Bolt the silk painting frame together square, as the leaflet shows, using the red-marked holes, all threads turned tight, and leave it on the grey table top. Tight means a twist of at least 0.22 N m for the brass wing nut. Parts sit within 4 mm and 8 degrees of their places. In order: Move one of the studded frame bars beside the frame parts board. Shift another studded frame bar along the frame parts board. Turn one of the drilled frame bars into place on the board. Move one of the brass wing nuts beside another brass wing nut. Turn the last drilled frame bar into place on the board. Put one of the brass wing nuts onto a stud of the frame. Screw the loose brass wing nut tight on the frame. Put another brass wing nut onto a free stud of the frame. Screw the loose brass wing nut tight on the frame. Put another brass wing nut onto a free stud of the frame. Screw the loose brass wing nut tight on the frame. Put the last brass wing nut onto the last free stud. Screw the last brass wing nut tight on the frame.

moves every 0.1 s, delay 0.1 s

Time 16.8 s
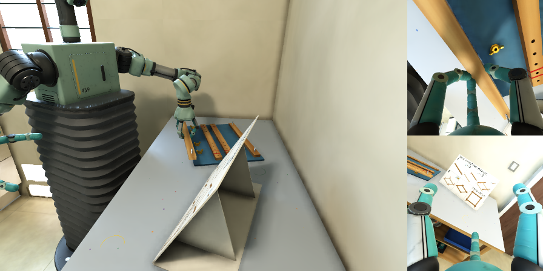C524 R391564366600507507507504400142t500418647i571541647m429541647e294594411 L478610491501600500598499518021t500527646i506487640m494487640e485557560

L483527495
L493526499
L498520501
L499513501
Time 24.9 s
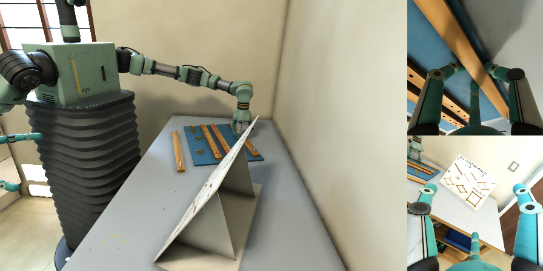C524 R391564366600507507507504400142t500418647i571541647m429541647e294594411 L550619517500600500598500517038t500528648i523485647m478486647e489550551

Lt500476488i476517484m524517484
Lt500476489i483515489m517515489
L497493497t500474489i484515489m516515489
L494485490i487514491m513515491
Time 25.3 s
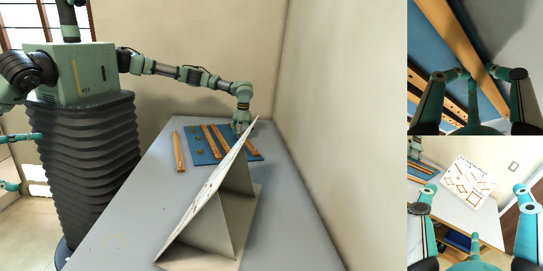C524 R391564366599507507507504400142t500418647i571541647m429541647e294594411 L550620517500600500598500517022t500528646i509488640m492488640e489550551

L489482478i489515491m511515491
L483487465
L481495460
L483503465
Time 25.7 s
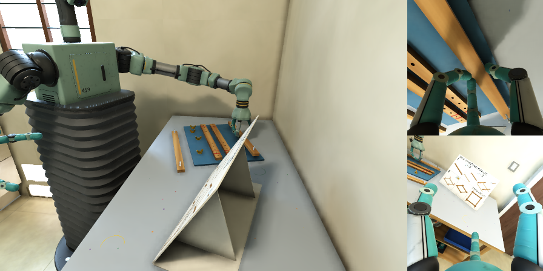C524 R391564366600507507507504400142t500418647i571541647m429541647e294594411 L547616509501600500598499517021t500528646i507488640m494488641e490549550

L488505477
L493504488
hold
hold
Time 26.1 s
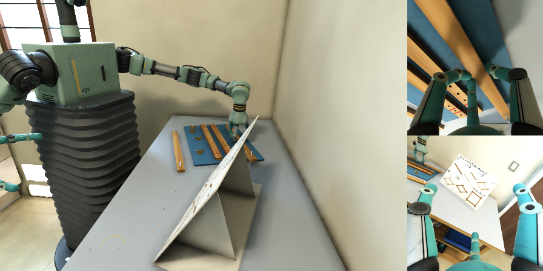C524 R391564366599507507507504400142t500418647i571541647m429541647e294594411 L543617501500600500598500518021t500528646i507488640m494488641e490550547

hold
hold
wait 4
L499501501
L498503501500499500500
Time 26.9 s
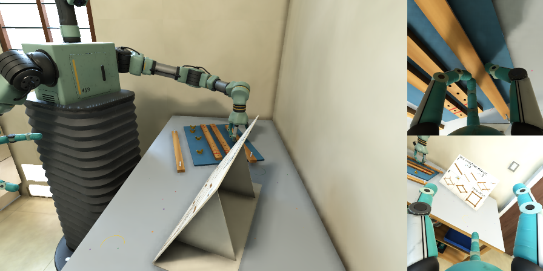C524 R391564366600507507507504400142t500418647i571541647m429541647e294594411 L543617501500600500598500517021t500528646i507488640m494488641e490551547

L498505501
L498505501
L499503501
hold
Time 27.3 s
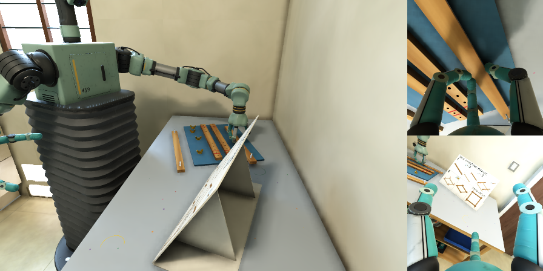C524 R391564366600507507507504400142t500418647i571541647m429541647e294594411 L543619501500600500598500518021t500528646i507488640m494488641e490551547

hold
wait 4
Lt500487496i494507496m506507496
Lt500501500i499500500m501500500
Lt500501500i501499500m499499500
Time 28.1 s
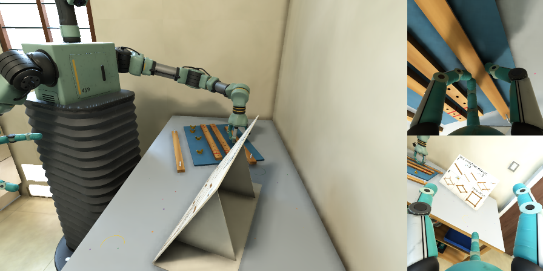C524 R391564366600507507507504400142t500418647i571541647m429541647e294594411 L543620501500600500598500518022t500528646i507488641m494488641e490552547

Lt500502499i502499500m497499500
Lt500503500i503499500m497499500
Lt500506500i512496502m488496502
Lt500506500i517496504m482496504
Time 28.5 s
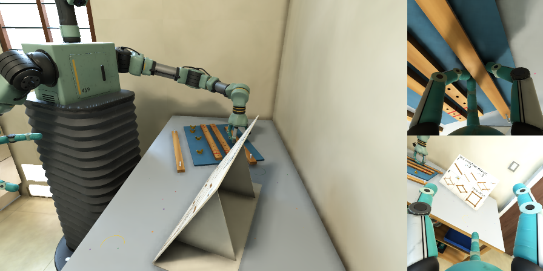C524 R391564366600507507507504400142t500418647i571541647m429541647e294594411 L543620501500600500598500518028t500532646i509486641m491486641e490552547

Lt500502500i516498504m484498504
Lt500498500i511499503m489499503
Li506500502
L499493500m497500501
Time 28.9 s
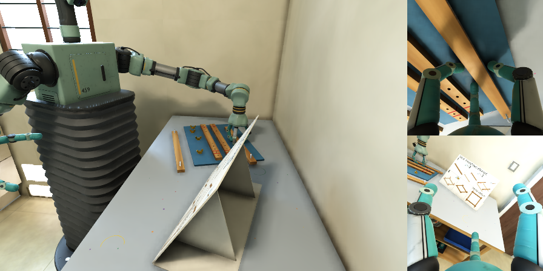C524 R391564366600507507507504400142t500418647i571541647m429541647e294594411 L543620501500600500598500518048t500534646i526483645m474483645e490552547

L499481500i502500501m498500501
L499469501
L499460501
L499458501
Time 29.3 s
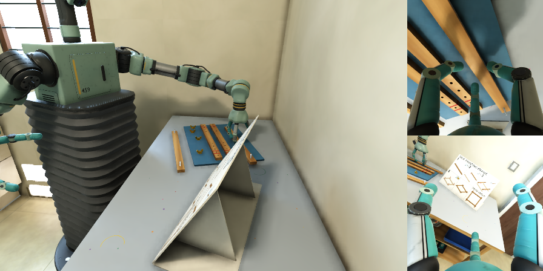C524 R391564366599507507507504400142t500418647i571541647m429541647e294594411 L543614501500600500598500518050t500533646i528483646m471483646e490549548

L499461501
L499470500
L499482500
hold
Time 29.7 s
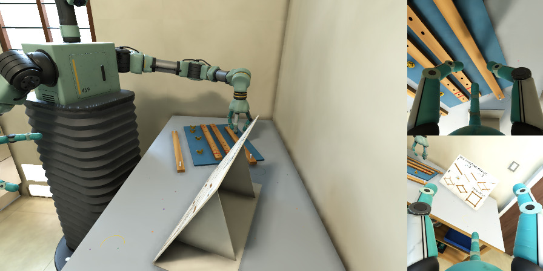C524 R391564366600507507507504400142t500418647i571541647m429541647e294594411 L543602501501600500598500518051t500533646i529483646m471483646e491542550

hold
L499498501
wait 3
L498498502501500499500
L497497503502500497500
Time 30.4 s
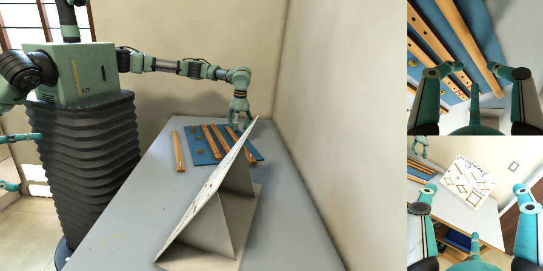C524 R391564366600507507507504400142t500418647i571541647m429541647e294594411 L543601501500600500598500518051t500533646i529483646m471483646e491541550

L496496505503500494500
L494495506503500492500
L491495508503500491500e496497518
L487496508503500490500e495494521
